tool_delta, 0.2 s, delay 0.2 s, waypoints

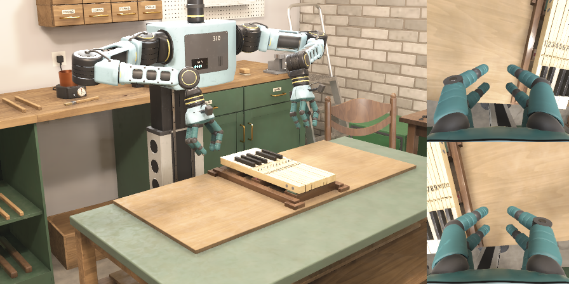R -27 499 1598, 24 95 -21, -86 11 -49, 30, tips 18 -23 131, 19 23 131, -19 23 131, -19 -23 131. L 317 499 1870, 11 95 -31, -67 -16 -72, 30, tips 19 23 131, 19 -23 131, -19 -23 131, -19 23 131. Base. Camera 652, -1 29 96, 100 2 0

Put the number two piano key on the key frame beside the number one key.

done
